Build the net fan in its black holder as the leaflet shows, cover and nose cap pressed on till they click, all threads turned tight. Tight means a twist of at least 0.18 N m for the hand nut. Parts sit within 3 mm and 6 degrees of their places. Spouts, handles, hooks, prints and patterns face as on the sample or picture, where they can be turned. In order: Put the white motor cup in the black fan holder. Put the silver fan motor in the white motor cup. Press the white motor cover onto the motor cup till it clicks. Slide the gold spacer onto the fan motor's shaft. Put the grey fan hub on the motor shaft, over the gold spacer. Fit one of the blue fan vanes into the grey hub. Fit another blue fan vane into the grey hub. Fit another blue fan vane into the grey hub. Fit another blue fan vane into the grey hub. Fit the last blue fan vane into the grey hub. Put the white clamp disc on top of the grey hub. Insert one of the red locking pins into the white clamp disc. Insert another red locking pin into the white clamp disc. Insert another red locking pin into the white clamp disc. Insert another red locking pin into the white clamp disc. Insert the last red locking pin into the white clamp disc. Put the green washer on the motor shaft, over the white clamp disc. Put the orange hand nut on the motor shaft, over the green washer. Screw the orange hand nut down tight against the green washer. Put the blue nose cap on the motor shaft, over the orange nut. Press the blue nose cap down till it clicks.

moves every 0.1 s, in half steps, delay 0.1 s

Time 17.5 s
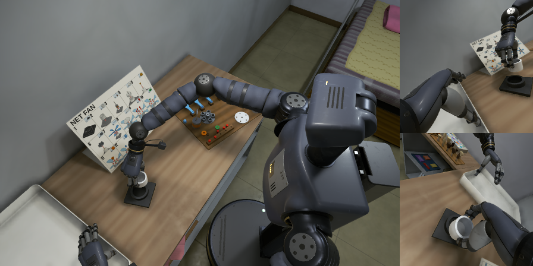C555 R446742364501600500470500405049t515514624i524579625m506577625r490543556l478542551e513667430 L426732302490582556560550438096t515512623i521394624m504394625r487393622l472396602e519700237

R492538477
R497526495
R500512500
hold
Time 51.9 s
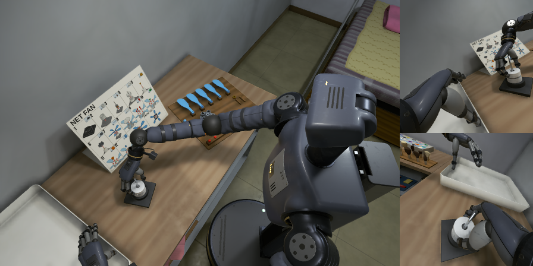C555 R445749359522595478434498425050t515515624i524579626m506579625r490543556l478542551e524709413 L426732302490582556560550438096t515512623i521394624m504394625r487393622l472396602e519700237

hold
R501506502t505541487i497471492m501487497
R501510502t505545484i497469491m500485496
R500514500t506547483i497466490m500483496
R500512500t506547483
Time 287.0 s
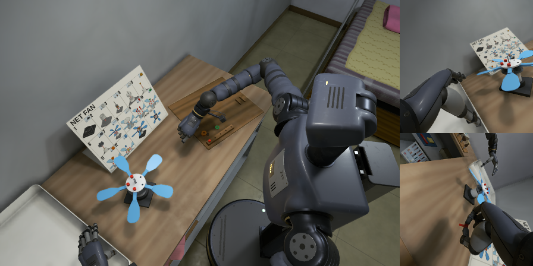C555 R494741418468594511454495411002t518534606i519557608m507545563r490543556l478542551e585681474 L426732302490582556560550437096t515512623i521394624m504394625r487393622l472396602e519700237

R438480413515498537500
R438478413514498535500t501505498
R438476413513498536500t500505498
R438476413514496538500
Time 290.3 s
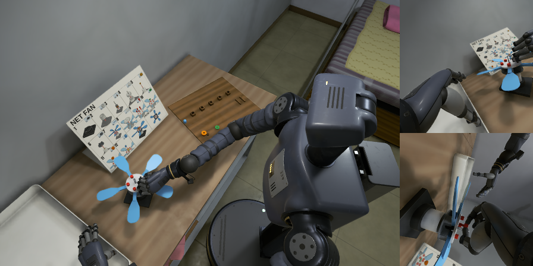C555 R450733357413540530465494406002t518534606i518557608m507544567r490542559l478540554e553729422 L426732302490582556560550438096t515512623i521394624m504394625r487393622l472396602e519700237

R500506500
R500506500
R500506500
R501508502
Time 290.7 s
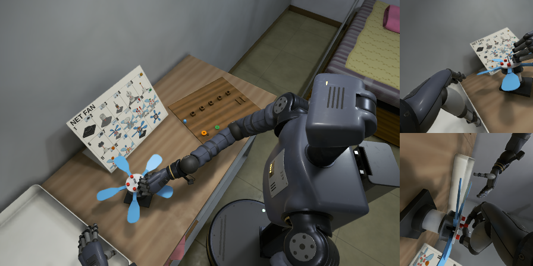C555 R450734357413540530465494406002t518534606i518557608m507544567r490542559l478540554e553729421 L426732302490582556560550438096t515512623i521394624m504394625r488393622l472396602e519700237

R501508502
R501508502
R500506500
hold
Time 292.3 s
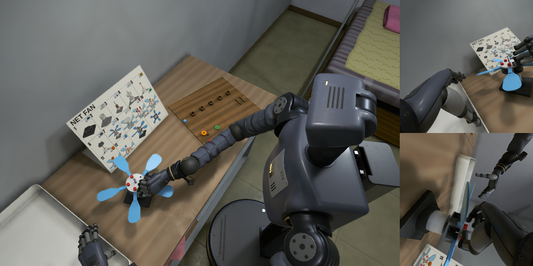C555 R450737357413540530465494406012t518527606i518564607m507544571r490540562l478540556e554730421 L426732302490582556560550438096t515512623i521394624m504394625r487393622l472396602e519700237

R500496500i499502500r500500502
R500478500
R504460503i500502500r500501502l501499502
R519456519500500496500
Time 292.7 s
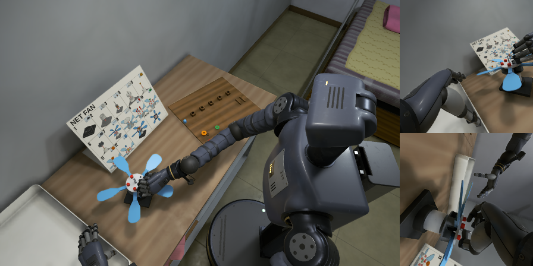C555 R450734357413540530465494406012t517528606i517566607m507544574r490540565l478540558e554730421 L426732302490582556560550438096t515512623i521394624m504394625r487393622l472396602e519700237

R538466537497500490500
R555484557493500483500
R568502568491500475500
R573512572490502469500
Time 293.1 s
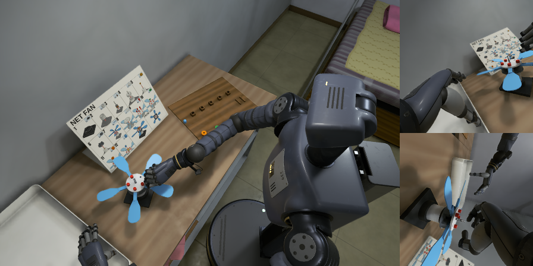C555 R459729366417548528465494407012t517528606i518567607m507544574r490540566l479539560e555726431 L426732302490582556560550438096t515512623i521394624m504394625r487393622l472396602e519700237

R574518574490502469500
R572522575490502469500
R573524572487502468500
R573526572487502468500
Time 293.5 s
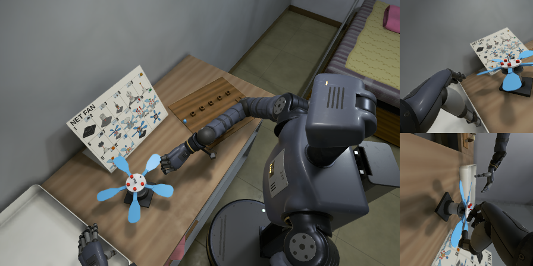C555 R475733381430567524463495407012t517528606i518567607m507544574r490540566l479539560e566718448 L426732302490582556560550438096t515512623i521394624m504394625r487393622l472396602e519700237

R571526573488502470500
R571526573490502469500
R571528573489500467500
R571528573487500468500
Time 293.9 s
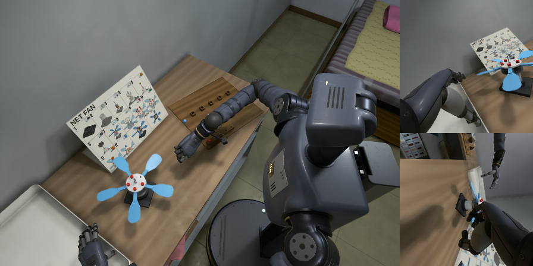C555 R489739395445581520461496408012t517528606i518567607m507544574r490540566l479539560e579703464 L426732302490582556560550438096t515512623i521394624m504394625r487393622l472396602e519700237

R569528574488502470500
R571530573488502470500
R570534571487502468500
R567536571488502470500
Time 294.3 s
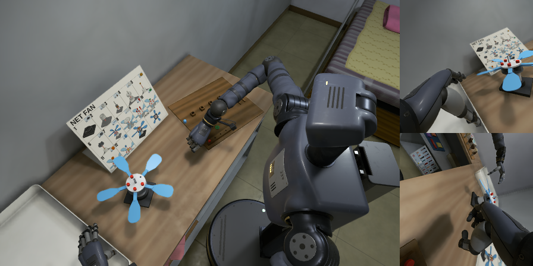C555 R505745410465593512460497408012t517528606i518567607m507544574r490540566l479539560e589679474 L426732302490582556560550438096t515512623i521394624m504394625r487393622l472396602e519700237

R563538566489502472500
R554540555491500480500
R543538543493500488500
R529536528496500493500
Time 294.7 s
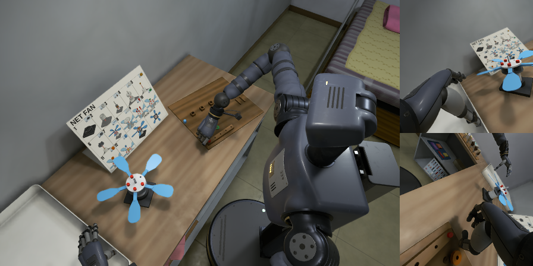C555 R520755424484599505459498409012t517528606i518567607m507544574r490540566l479539560e592663476 L426732302490582556560550438096t515512623i521394624m504394625r487393622l472396602e519700237

R517530516
R509518504
R503506501
hold
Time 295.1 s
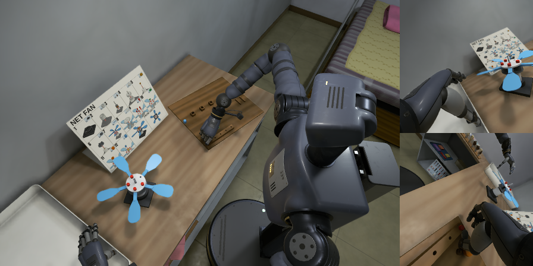C555 R523760427486599504458497409012t517528606i518567607m507544574r490540566l479539560e593663476 L426732302490582556560550438096t515512623i521394624m504394625r487393622l472396602e519700237

hold
R500510500
R503520501
R504522503
R502518504
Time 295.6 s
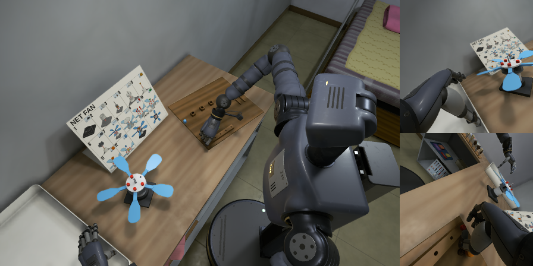C555 R524762428486599504459498409012t517528606i518567607m507544574r490540566l479539560e593665476 L426732302490582556560550438096t515512623i521394624m504394625r487393622l472396602e519700237

hold
hold
hold
Rt500505500i500495500
hold
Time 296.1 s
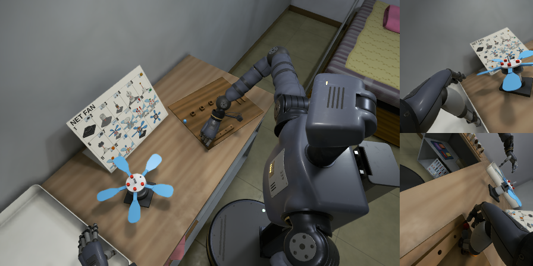C555 R524764428486599504458497409012t517528606i518567607m507544574r490540566l479539560e593667476 L426732302490582556560550438096t515512623i521394624m504394625r487393622l472396602e519700237

Ri500495500
Ri500495500
Rt500501500i501495500
Rt500502500i501495500
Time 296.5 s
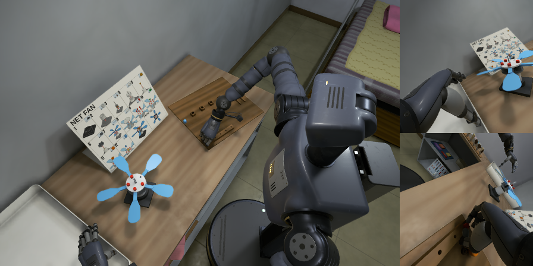C555 R524764428486599504458498409005t517533606i518561608m507544574r490540566l479539560e593667476 L426732302490582556560550438096t515512623i521394624m504394625r487393622l472396602e519700237

Rt500503500i500501500
Rt500500499i500499499
Rt500502498i500496498m500500498r500500498l500500498
Rt501502498i501494497m500500497r500500497
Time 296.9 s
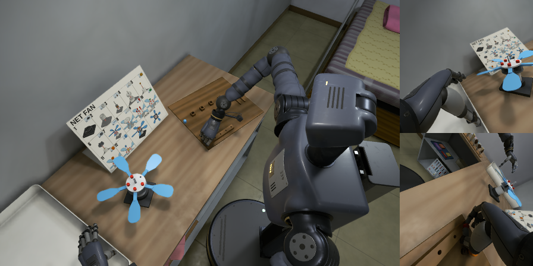C555 R524764428486599504459498409003t517534606i518559608m507544574r490540566l479539560e593667476 L426732302490582556560550438096t515512623i521394624m504394625r487393622l472396602e519700237

Rm500500497l501500497
Rt501504499i501495498m500500497r500500497
Rm500500497r500500497l501501497
Rm500500497r500500497
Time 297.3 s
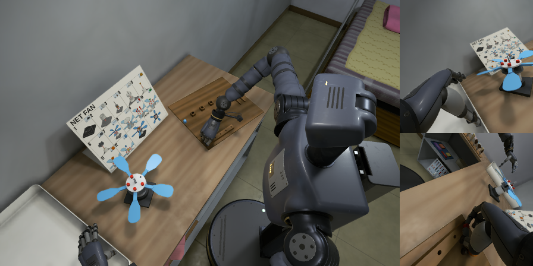C555 R524764428486599504458498409002t518534606i518558607m507544571r490540563l479539557e593667476 L426732302490582556560550438096t515512623i521394624m504394625r488393622l472396602e519700237

Rm500500497r500500497l500500498
R502490499m500500497r500500497l500500498
R502474499
R493458495500502500500t500503498m500500497r499501498l500501498
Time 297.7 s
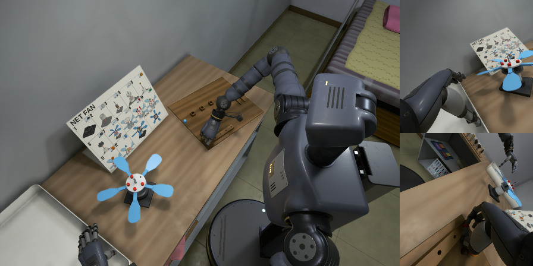C555 R524764428486599504459498409002t518534606i518558608m507544566r491540559l479540554e593666476 L426732302490582556560550438096t515512623i521394624m504394625r487393622l472396602e519700237

R480450484500504500500
R462450468500510500500
R446454454499516498500m500501499r500501499l500501499
R431456444500520500500
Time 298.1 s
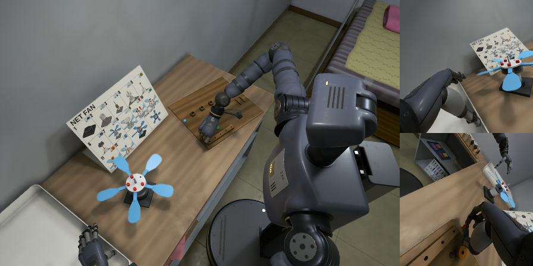C555 R521755426486599504457498410002t518534606i519557608m507544563r490541557l479541552e592663476 L426732302490582556560550438096t515512623i521394624m504394625r488393622l472396602e519700237

R424460439500524500500
R422462435500526500500t500503499r500501499
R420466436500526500500
R419468434500526500500
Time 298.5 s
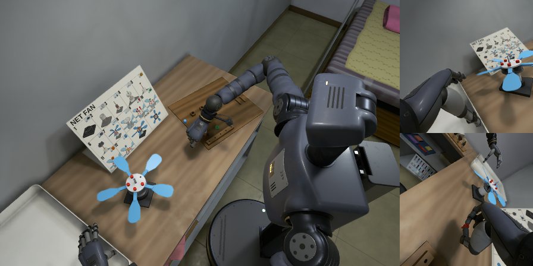C555 R507747414488599506443498418002t518534606i519557608m507545563r490542557l478542551e586681474 L426732302490582556560550437096t515512623i521394624m504394625r487393622l472396602e519700237

R419470434498526501500
R419470434501526502500
R421470433501526502500
R421470433500526500500
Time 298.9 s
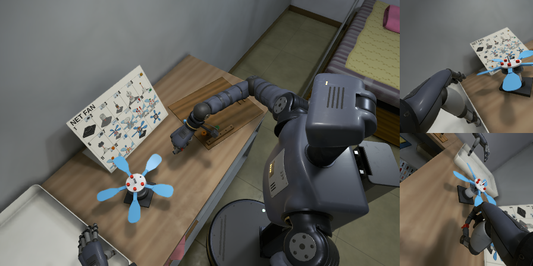C555 R489740400489599508429498430002t518534606i519557608m507545563r490542556l478542551e569701463 L426732302490582556560550437096t515512623i521394624m504394625r487393622l472396602e519700237

R421472433500524500500
R421472433501524502500
R421474433501524502500
R421478433501524502500
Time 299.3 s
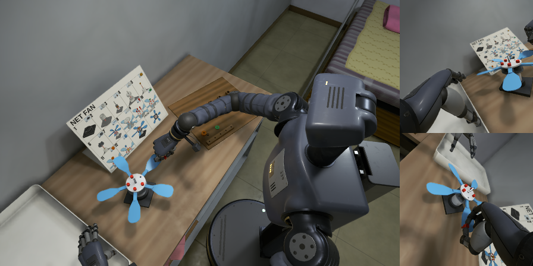C555 R470733384491599510416498446002t518534606i519557608m507545563r490542556l478542551e548710447 L426732302490582556560550437096t515512623i521394624m504394625r488393622l472396602e519700237

R422482435500522500500
R429492440500518500500
R440504451499512503500
R457516466499506503500
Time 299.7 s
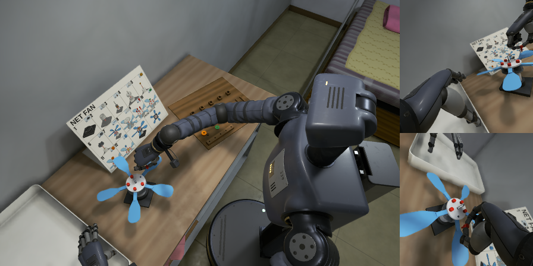C555 R456729372493599512409498459002t518534606i519557608m507545563r490542556l478542551e532710429 L426732302490582556560550438096t515512623i521394624m504394625r487393622l472396602e519700237

R478526485
R494524497
hold
R503504501
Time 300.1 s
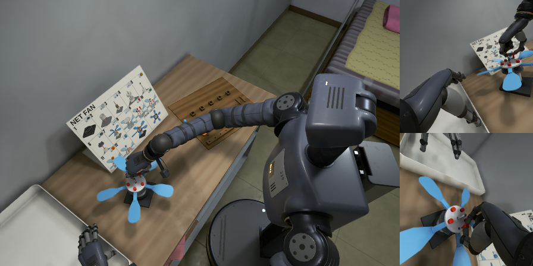C555 R448734366493599512407498463002t518534606i519557608m507545563r490542556l478542551e529710423 L426732302490582556560550438096t515512623i521394624m504394625r488393622l472396602e519700237

hold
hold
hold
R499506503497500499500
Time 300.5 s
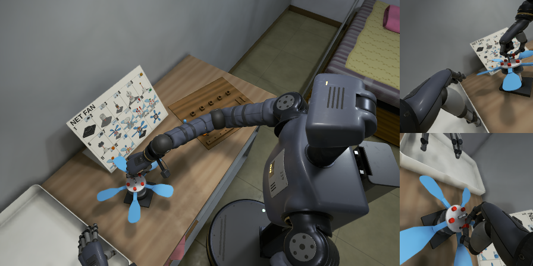C555 R448734366492599512407497463002t518534606i519557608m507545563r490542556l478542551e529711423 L426732302490582556560550438096t515512623i521394624m504394625r487393622l472396602e519700237

R499510503
R501512502497500499500
R500510500
R500508500
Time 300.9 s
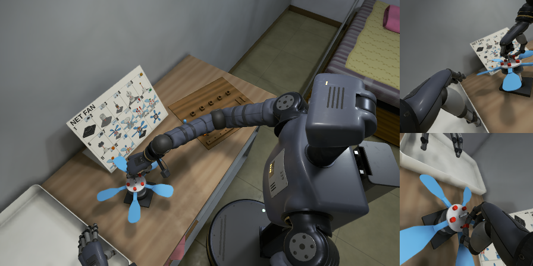C555 R448736366493599510407497463002t518534606i519557608m507545563r490542556l478542551e530711423 L426732302490582556560550438096t515512623i521394624m504394625r487393622l472396602e519700237

R500506500
R500508500
R500508500
R500506500
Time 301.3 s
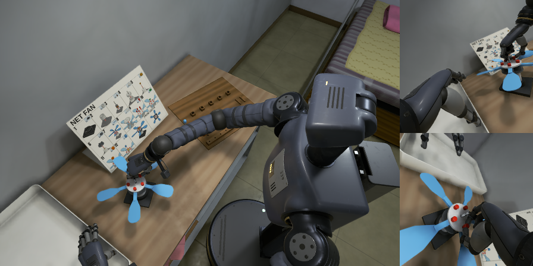C555 R448738366493599510407497463002t518534606i519557608m507545563r490542556l478542551e531712423 L426732302490582556560550438096t515512623i521394624m504394625r488393622l472396602e519700237

hold
hold
hold
hold
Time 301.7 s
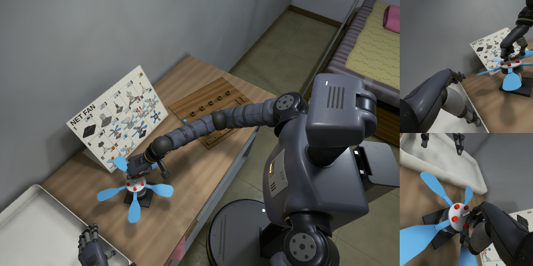C555 R448738366493599510407497463002t518534606i519557608m507545563r490542556l478542551e531712423 L426732302490582556560550438096t515512623i521394624m504394625r487393622l472396602e519700237

hold
hold
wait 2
R501504502t500502499i500497498
R501506502t500501500i500499500
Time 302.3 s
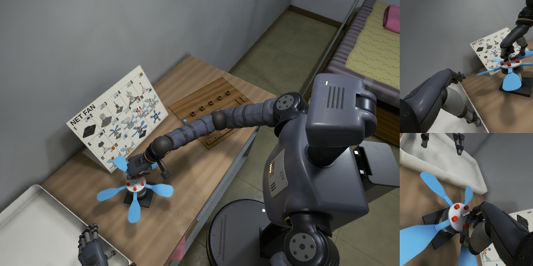C555 R448738366493599510407497463002t518534606i519557608m507545563r490542556l478542551e531712423 L426732302490582556560550438096t515512623i521394624m504394625r487393622l472396602e519700237

Rt500498500i500501500
Rt500497501i500503500
Rt500496500i500504500
Rt500496500i499506500m500499502r500499502l500499501
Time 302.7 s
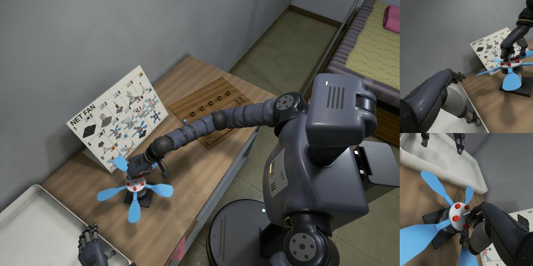C555 R448739366493599510407497463005t518532606i518559608m507545563r490542556l478542551e531712423 L426732302490582556560550438096t515512623i521394624m504394625r487393622l472396602e519700237

R500500500t500498500m500499506r500499504l501498503
Rm500498507l501498506
Rm500499507r500499506l500500504
Rm500500505l500500502
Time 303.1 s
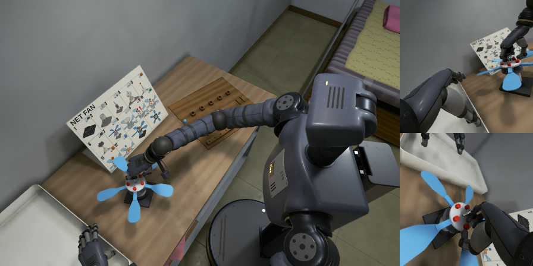C555 R448739366493599510407497463010t518529606i517565608m507543568r490541560l479540554e531712423 L426732302490582556560550438096t515512623i521394624m504394625r487393622l472396602e519700237

Rm499501504r500499505l500500502
Rr500500502
R500498500t499496500i499504500r500500502l500500502
R500484500t499493500i499507499
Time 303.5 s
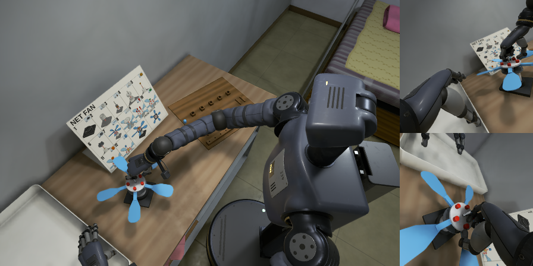C555 R448739366493599510407497463010t518529607i517565608m506543574r490540565l478540558e531712423 L426732302490582556560550438096t515512623i521394624m504394625r488393622l472396602e519700237

R503470501
R514464513500498500500i500503500l501499501
R527468529500496500500
R546482548497492499500
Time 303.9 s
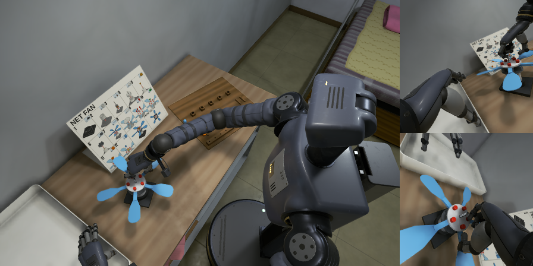C555 R449734367493599510407497462021t517522607i517572607m506543574r490540566l479539559e531711424 L426732302490582556560550438096t515512623i521394624m504394625r487393622l472396602e519700237

R562498560496486497500
R570510571494482497500
R574516574494480497500
R575520576493480495500e585482586
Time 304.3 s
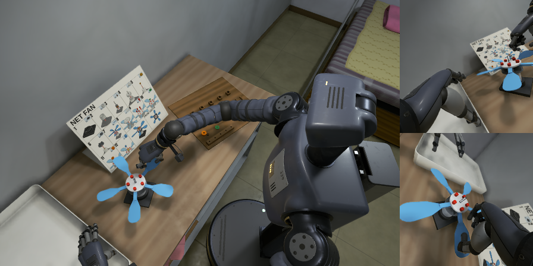C555 R461733379493600507411497454021t517522607i517572608m506543574r490540566l479539560e541712438 L426732302490582556560550438096t515512623i521394624m504394625r487393622l472396602e519700237

R575522576494480494500
R575522576495480496500
R575526573494480494500
R574526574494480494500
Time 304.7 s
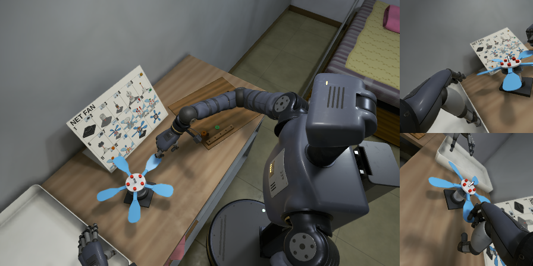C555 R477737395495600502419497441021t517522607i517572608m506543574r490540566l479539560e560707456 L426732302490582556560550438096t515512623i521394624m504394625r487393622l472396602e519700237

R572526575494480494500
R574524574494480494500
R574524574494480494500
R574524574494478494500
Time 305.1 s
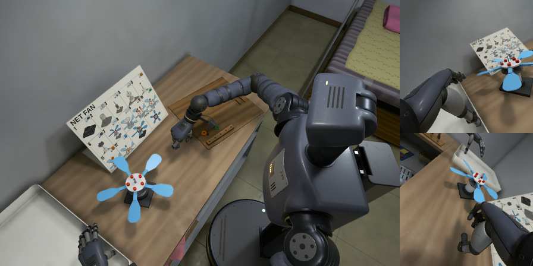C555 R493743410499600497428497430021t517522607i517572608m506543574r490540566l479539560e578695468 L426732302490582556560550438096t515512623i521394624m504394625r487393622l472396602e519700237

R574526574494478494500
R574526574496480493500
R574526571496480493500
R574528571497478495500
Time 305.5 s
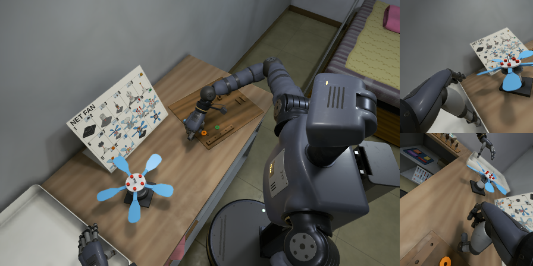C555 R509748426504600494440498420021t517522607i517572608m506543574r490540566l479539560e590678474 L426732302490582556560550438096t515512623i521394624m504394625r487393622l472396602e519700237

R573530572497478495500
R571532569496480493500
R568534563496482493500
R558536553498486496500
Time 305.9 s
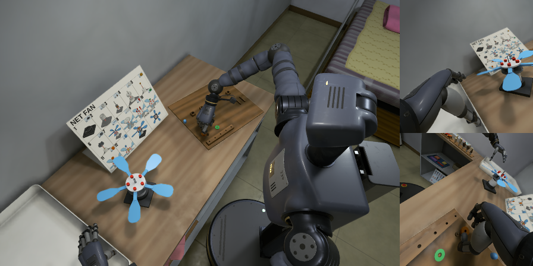C555 R524754441509599493452498412021t517522607i517572608m506543574r490540566l479539560e592662476 L426732302490582556560550438096t515512623i521394624m504394625r488393622l472396602e519700237

R548536543499492498500
R531534529499496498500
R517530516
R507518505
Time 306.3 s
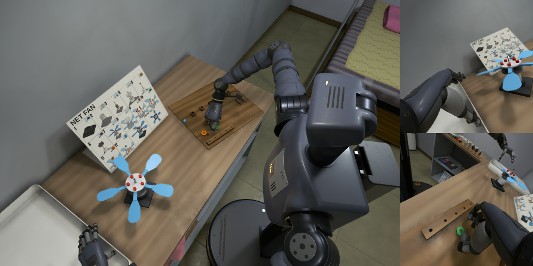C555 R534762451511599492458497409021t517522607i517572608m506543574r490540566l479539560e592661476 L426732302490582556560550438096t515512623i521394624m504394625r488393622l472396602e519700237

R503506501
hold
hold
R501508502
R501514502
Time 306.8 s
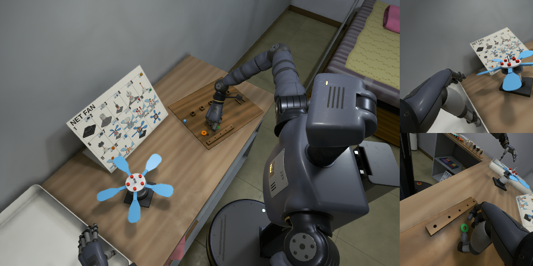C555 R536764451512599492458498409021t517522607i517572608m506543574r490540566l479539560e593663476 L426732302490582556560550438096t515512623i521394624m504394625r487393622l472396602e519700237

R501516502
R501512502
hold
R500502500
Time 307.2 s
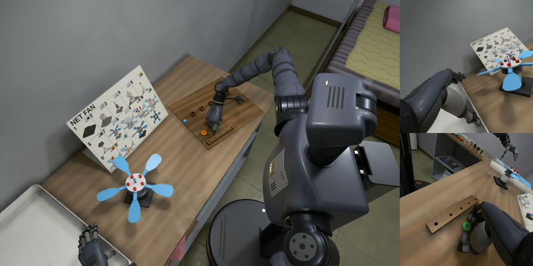C555 R536767452512599492458498409021t517522607i517572608m506543574r490540566l479539560e594667476 L426732302490582556560550438096t515512623i521394624m504394625r488393622l472396602e519700237

hold
hold
Rt500504500i500496500
Rt500505500i500495500
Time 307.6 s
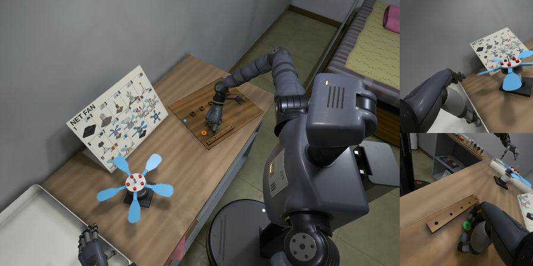C555 R536768452512599492458498409021t517522607i517572608m506543574r490540566l479539560e594667476 L426732302490582556560550438096t515512623i521394624m504394625r487393622l472396602e519700237

Ri500495500
Ri501495500
Rt501502500i501495500
Rt501502500i501495500
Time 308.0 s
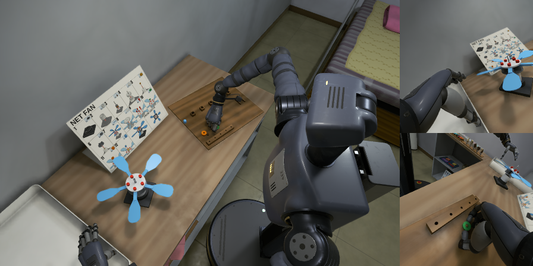C555 R536768452512599492458498409012t517527607i518565608m506543574r490540566l479539560e594667476 L426732302490582556560550438096t515512623i521394624m504394625r487393622l472396602e519700237

Rt500503500i500495500
Rt500503500i500500499
Rt500500499i500498498
Rt500502498i500495498m500500498r500500498l500501498
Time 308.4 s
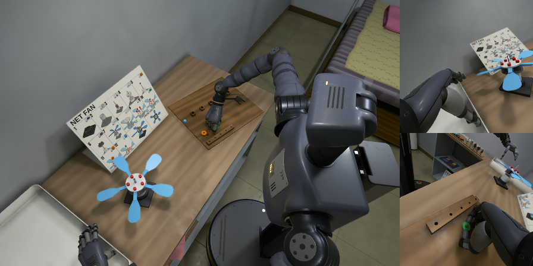C555 R536767452512599492458498409009t517529607i518564608m506543574r490540566l479539560e594667476 L426732302490582556560550438096t515512623i521394624m504394625r487393622l472396602e519700237

Rt501503498i501494498m501500497r500500497l500500497
Rt500503499m501500497r500500497l501500497
Rt500503499i501494498m500500497r500500497l501500497
Rm500500497r500500497
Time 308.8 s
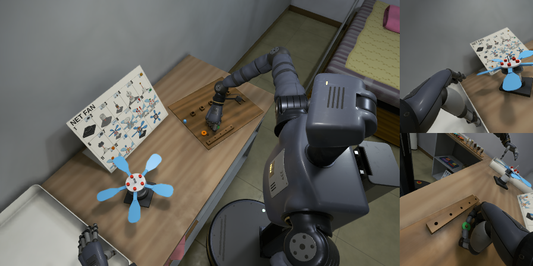C555 R536767452512599492458498409008t518530606i518562608m507543571r490540563l479539556e594667476 L426732302490582556560550438096t515512623i521394624m504394625r487393622l472396602e519700237

Rm500500497r500500497l500500498
R500498500m500500497r500500497l500500498
R500486500
R495470496t500503498m500500497r500501497l500501498
